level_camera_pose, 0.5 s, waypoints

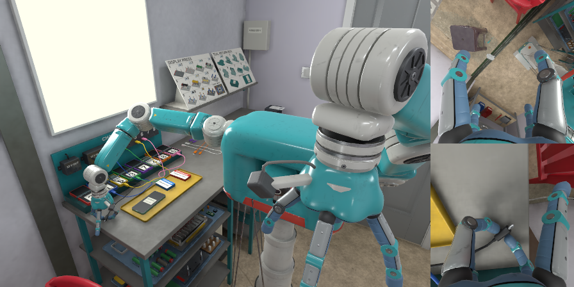R -466 742 858, 0 100 0, -100 0 -2, 15, tips 0 -14 112, 94 0 111, 0 14 112, -93 0 112. L 128 254 234, -1 100 0, -83 -1 56, 126, tips 0 73 123, 73 0 123, 0 -73 123, -73 0 123. Base. Camera 741, -1 42 91, 100 2 0
R383685464500600500400500498015t500500500i500500500m500500500r500500500 L532563308499600500417499556126t500500500i500500500m500500500r500500500 B500500500

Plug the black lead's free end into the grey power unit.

R383685464500600500400500498000t500506497i502500498m500492496r497500497
